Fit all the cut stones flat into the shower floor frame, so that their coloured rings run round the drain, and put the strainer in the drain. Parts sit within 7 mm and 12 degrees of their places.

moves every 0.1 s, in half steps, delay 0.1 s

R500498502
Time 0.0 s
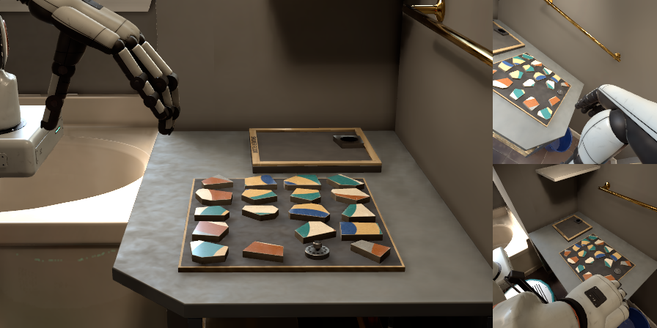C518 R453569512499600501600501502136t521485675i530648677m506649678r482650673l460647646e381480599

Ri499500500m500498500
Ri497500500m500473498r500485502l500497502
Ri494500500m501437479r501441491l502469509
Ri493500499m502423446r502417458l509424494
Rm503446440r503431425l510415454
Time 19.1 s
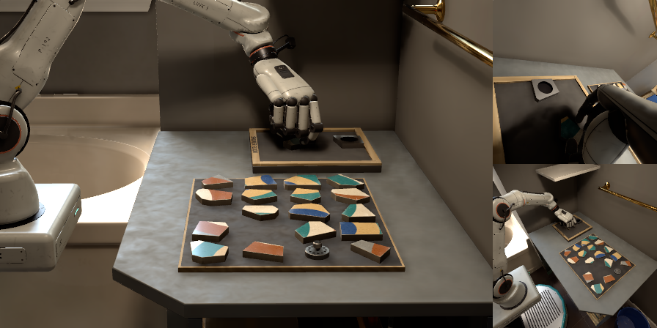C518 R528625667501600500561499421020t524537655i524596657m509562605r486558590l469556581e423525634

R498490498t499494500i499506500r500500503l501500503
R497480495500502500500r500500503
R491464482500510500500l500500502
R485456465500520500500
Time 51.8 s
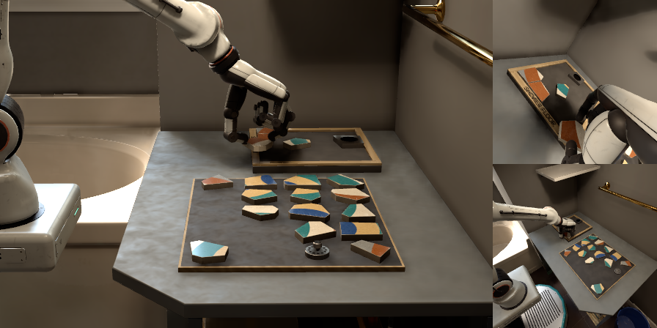C518 R508617643500600497591501541026t523534655i524599657m509564590r486561580l469560573e389508605

R515498535504456501500
R518498539504452501500
R519498544504444501500
R521498548504440501500
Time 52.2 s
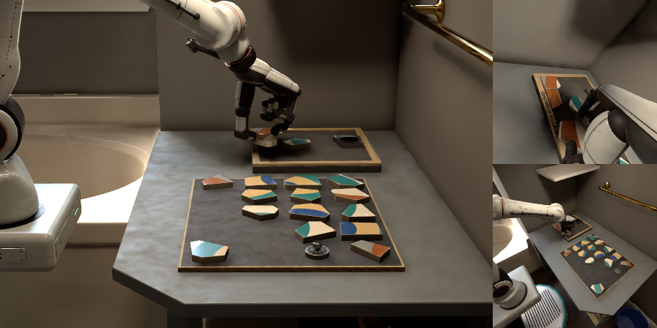C518 R512617652500600498570502572026t524534655i524599657m509564590r486561580l469560573e400510607

R521502548504442501500
R519508544504446501500
R513514533504458501500
R507516519504474501500
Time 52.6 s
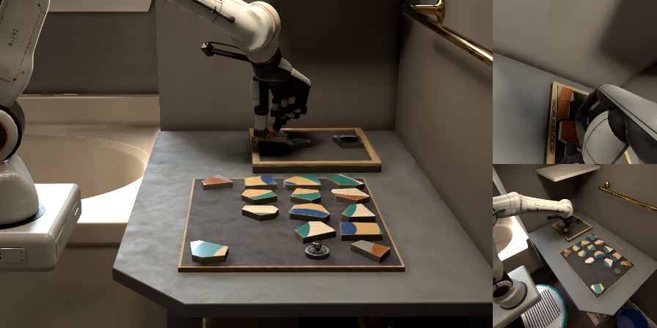C518 R516619661500600498537501593026t523534655i524599657m509564590r486561580l469560573e414515610

R503510509504488503500
R500502502
R498498500502500500500
hold
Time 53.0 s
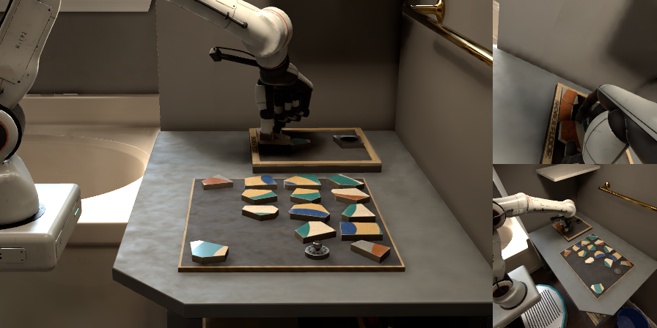C518 R516621663499600499531501595026t524534655i524599657m509564590r486561580l469560573e417516611

R498498498
R498502498502502500500
R498506498502504498500
R498510498
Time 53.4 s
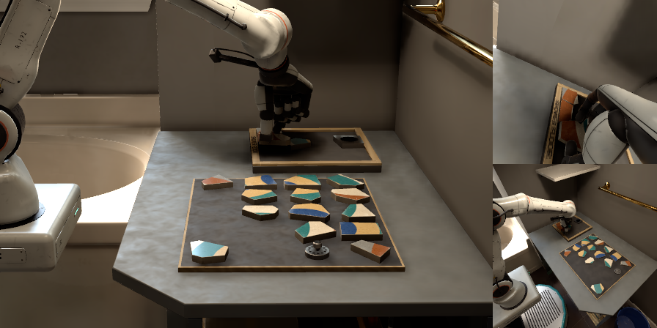C518 R516622663500600501533500595026t524534655i524599657m509564590r486561580l469560573e417516610

R498512498
R498510500
R498506500
R496502501
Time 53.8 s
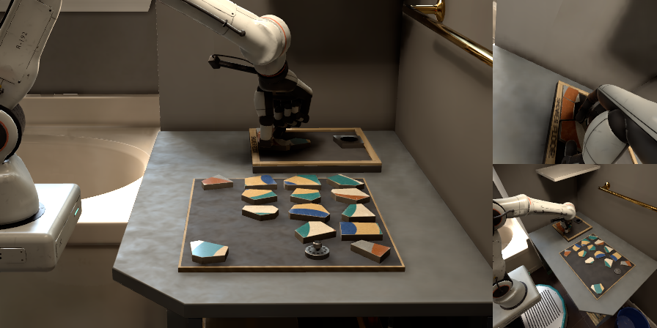C518 R516624663500600501533499594026t524534655i524599657m509564590r486561580l469560573e418517611

R496502501
hold
R498498500
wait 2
Rt501512496i501488496m500500499r500500499
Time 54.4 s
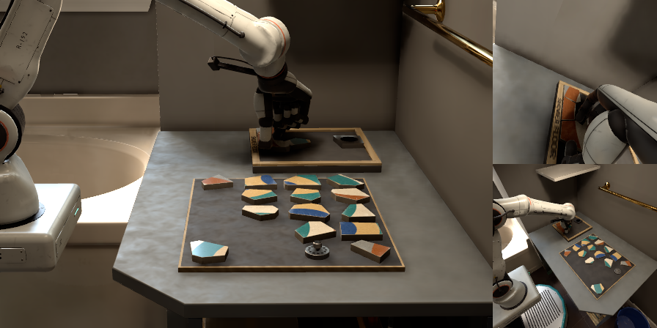C518 R516625663500600501533499594026t524534655i524599657m509564590r486561580l469560573e418517611

Rt501505499i501495499
Rt500499500i500501500m500500501r500500501
Rm500500501r500500501
Rt500497500i500503500
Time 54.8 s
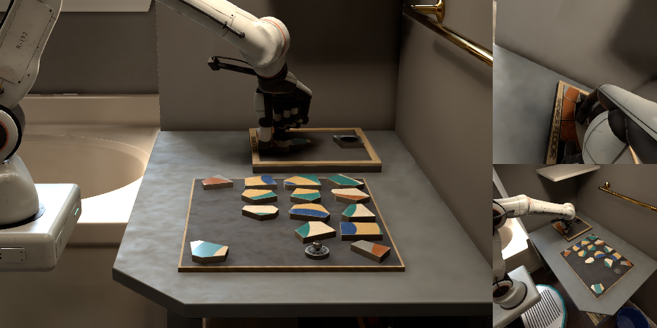C518 R516625663500600501533499594027t524533655i524600657m509564590r486561581l469560573e418517611

Rt500498500i500502500m500499503r500499502l500499502
Rm500499508r500497505l501497504
Rt500500499m500500508r500499504l501497508
Rm500500509r500496506l501499505
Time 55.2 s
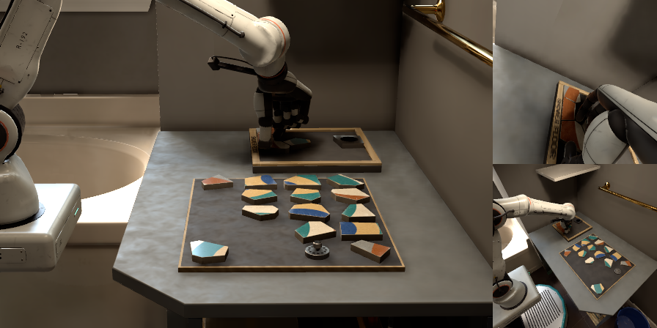C518 R516625663500600501533499594029t524531655i524601657m509563597r486559585l469557577e418517611

Rm500499507r500497505l500500504
Rm500499505r500498505l501500502
Rt499501500i499499499m500500503l501500502
Rr500500502l501500502
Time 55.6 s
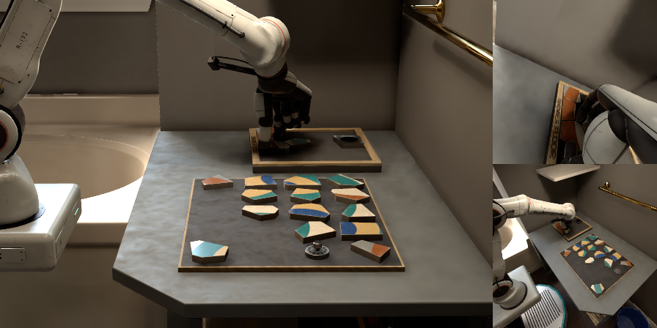C518 R516625663500600501533499594028t523532655i523601656m509562605r486556591l470557582e418517611

R498496500r500501502l500500502
R498476498r500501502
R498454498r500501502l500499501
R498446498500500500500l501499501
R498454500
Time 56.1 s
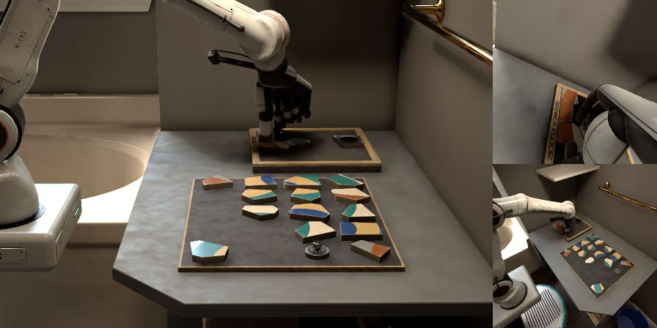C518 R516619663500600501533499594028t523532655i523601656m509562605r486557593l469556584e415515610

R498470500
hold
hold
hold
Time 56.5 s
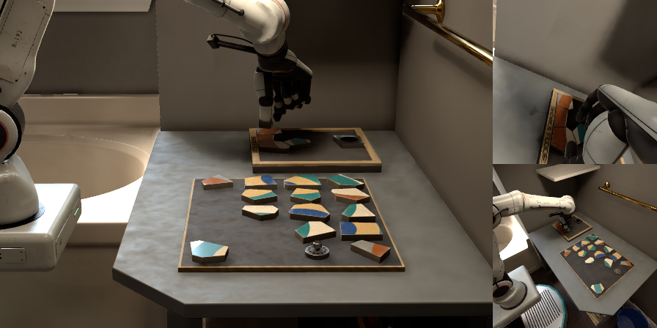C518 R516614663500600501533499594028t523532655i523601656m509562605r486557594l470556584e414515610

hold
Rt501497504i499504506
Rt501486516i497518518
Rt502469521i498535520
Rt502460515i500539511
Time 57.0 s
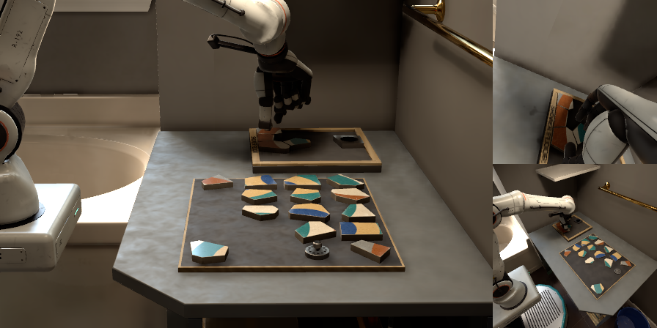C518 R516614663500600501533500594044t524523666i521614671m509562605r486557594l470556584e414515610

Rt499468504i501523502
Rt497483499
Ri501503500
Ri500503499
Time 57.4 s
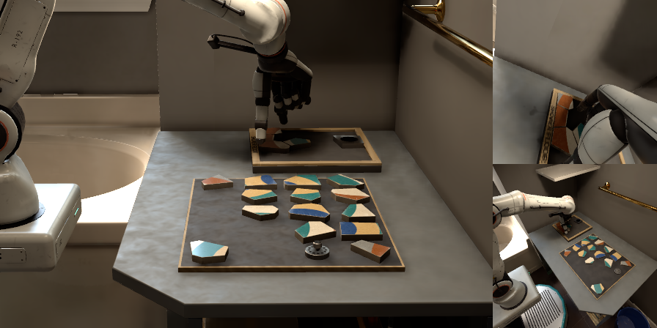C518 R516614663500600501533500594097t522485675i521645677m509562605r486557594l470556584e414515610

hold
Ri500501500
R499498492500502500500t499509501i500489502
R502498478500510500500t499515501i500483502
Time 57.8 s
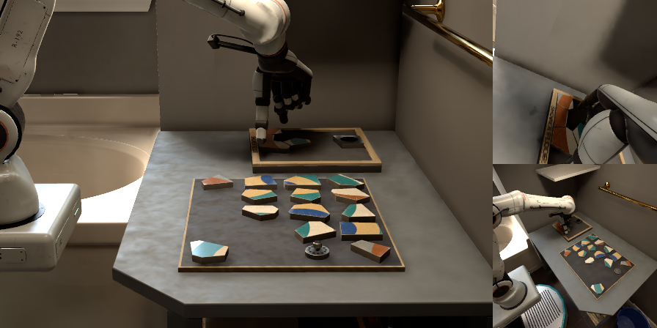C518 R516614663500600500533500594096t522487676i521646677m509562605r486557594l470556584e414515610

R503498454500522500500t500515501i500484501
R508496424500538500500t500512500i500489500
R512496401500550500500t500513500i500488500
R515498385500558500500t500513500i500488500
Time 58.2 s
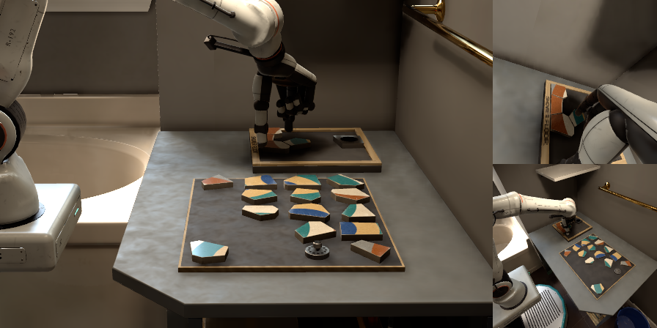C518 R518614648499600501557500582067t521506677i521625678m509562605r486557594l470556584e408512606

R514498377498564500500t500505500i500497500
R515498373496566499500i500499500
R517498373496564499500t500503500i500498500
R516498375496564499500t500507500i500492500m500500499r500500499l500500499
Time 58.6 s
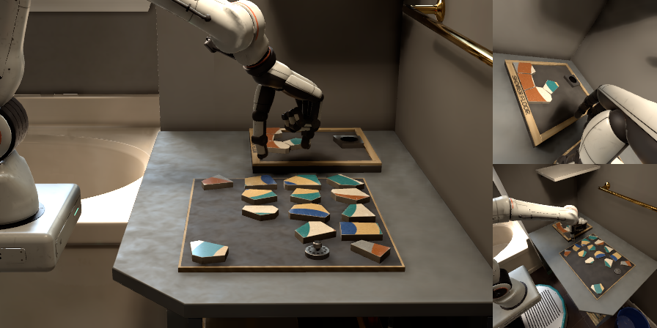C518 R522614622499600502588500547058t521512677i521619678m509562605r486557594l470556584e400510603

R517498373496564499500t500501500i500499500m500499500r499500500l500500501
R516498377496562499500t500502500i500498500l500500501
R515498381496562499500t499500500i500502500m500500501
R517496383494560499500t500501500
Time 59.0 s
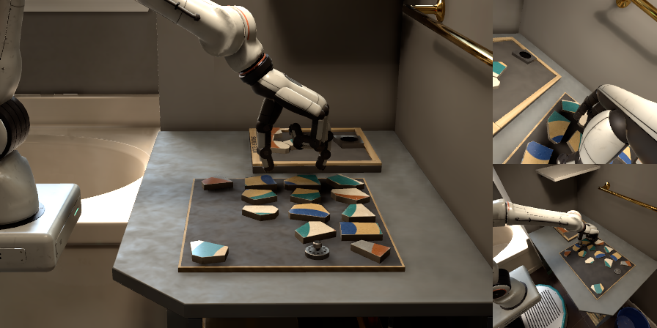C518 R525614595499600503600501501052t521516677i521616678m509561605r485557594l470556585e398510601

R516498387494558499500r501500500
R514506399494552501500
R512512415494544501500
R508518438496530499500
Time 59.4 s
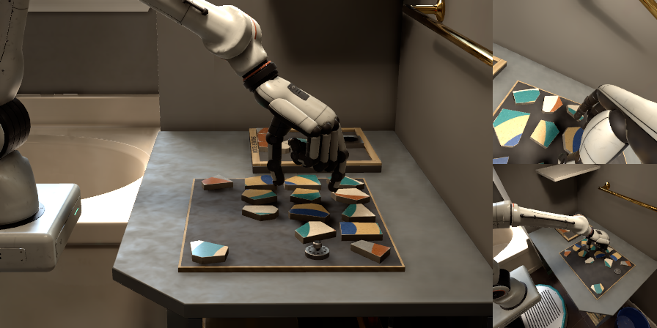C518 R529616574499600502593502463052t521516677i521617678m509562606r486557594l470556585e403511599

R504522462496518499500
R501514482
hold
hold
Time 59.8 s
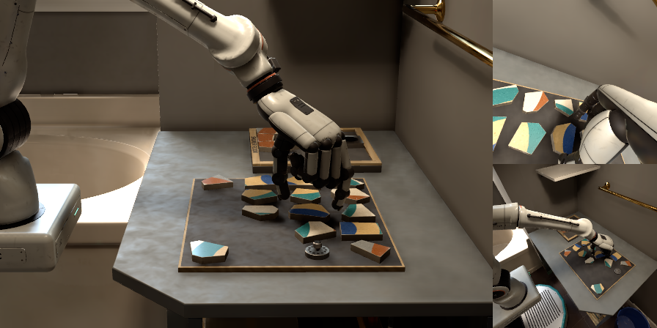C518 R529619569499600501589501455052t521516677i521617678m509562606r486557594l470556585e405512598

hold
hold
hold
R500498502500502500500
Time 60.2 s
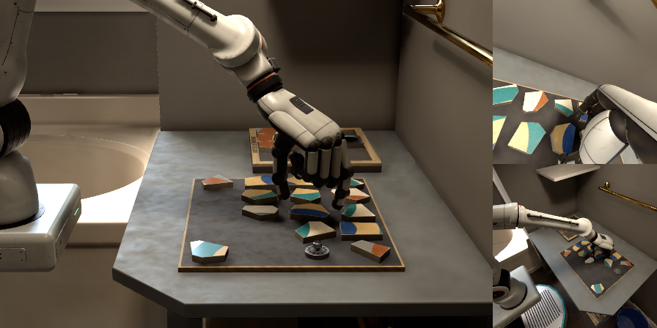C518 R529619569499600500590501455052t521516677i521617678m509562606r486557594l470556585e405512598

hold
hold
R498500500
R496510499
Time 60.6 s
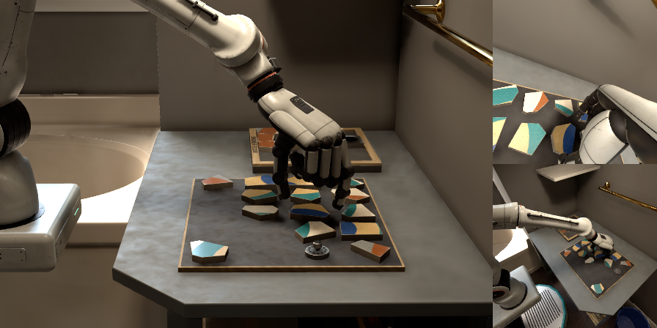C518 R530619569499600500589501455052t521516677i521617678m509562606r486557594l470556585e405512598

R496520501
R498524502
R498520500498498500500
R496516499
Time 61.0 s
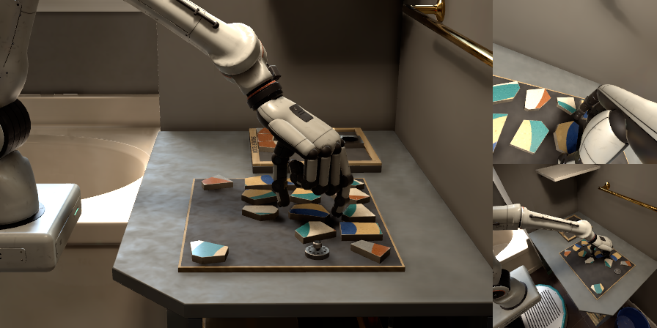C518 R529624569499600500589501455052t521516677i521617678m509562606r486557594l470556585e407512598

R498508500500500500500
hold
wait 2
Rt500505500i500495500
hold
